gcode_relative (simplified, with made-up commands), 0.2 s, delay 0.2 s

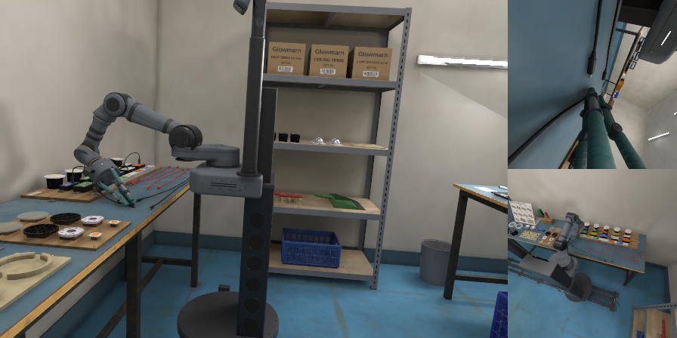R 367 186 780, -76 42 -50, -64 -63 43, 14. Base. Camera -142 1400 1124, 5 -99 -16, -100 -6 6

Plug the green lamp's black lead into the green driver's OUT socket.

G91 G1 X0.6 Y-1.1 Z6.7 A-0.6 B-0.7 C0.0 S0.4
